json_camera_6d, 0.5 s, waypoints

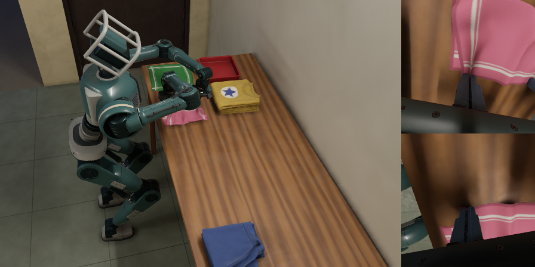R -163 -130 2051, -5 71 70, 92 -23 30, 2. L -26 -160 2082, -23 68 70, -94 2 -34, 2. Base. Camera 1384, 5 -70 -71
{"right": {"position": [-0.163, -0.130, 2.051], "rotation": [-0.377, -0.662, 0.648, 0.925, -0.234, 0.300], "gripper": 0.002}, "left": {"position": [-0.026, -0.160, 2.082], "rotation": [0.243, 0.735, -0.633, -0.941, 0.021, -0.337], "gripper": 0.002}, "base": [0.000, 0.000, 0.000]}

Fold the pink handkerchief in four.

{"right": {"position": [-0.162, -0.127, 2.046], "rotation": [-0.369, -0.661, 0.653, 0.929, -0.233, 0.289], "gripper": 0.000}, "left": {"position": [-0.024, -0.160, 2.077], "rotation": [0.243, 0.736, -0.632, -0.941, 0.020, -0.338], "gripper": 0.000}, "base": [0.000, 0.000, 0.000]}
